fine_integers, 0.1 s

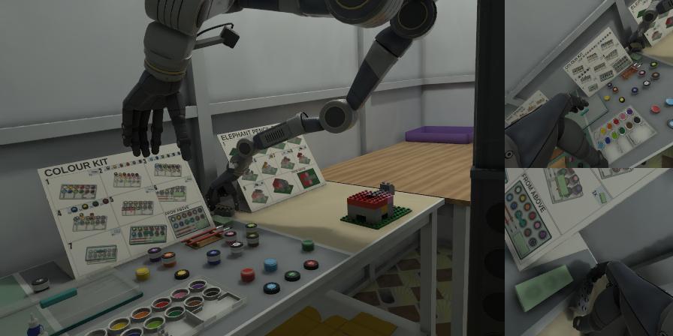R 674 -139 30, 2 -9 -100, 98 19 0, 76, tips 14 1 124, 23 92 125, 6 92 125, -10 41 66, -21 39 59. L 363 400 330, 0 0 -100, -95 30 0, 96, tips 15 12 123, 21 -106 124, 4 -106 125, -13 -107 122, -28 -104 102. Base. Camera -95 856 422, 53 -82 -21, -85 -52 -9
67352,-13893,2973,19537,23654,-939,7560,1447,146,12420,2340,9194,12539,638,9217,12538,-978,4062,6600,-2144,3935,5942,36262,40013,33010,18615,-25274,8,9600,1506,1199,12309,2110,-10567,12423,400,-10620,12530,-1254,-10691,12154,-2814,-10437,10222,0,0,0

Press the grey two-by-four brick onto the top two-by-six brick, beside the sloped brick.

67436,-13913,2155,19530,23647,-933,5725,1547,1446,12420,2340,7994,12539,638,8017,12538,-981,4065,6544,-2119,3931,5875,36281,40025,32999,18610,-25271,0,9600,1501,1197,12309,2112,-10565,12424,400,-10619,12530,-1256,-10691,12154,-2816,-10436,10223,9,10,0
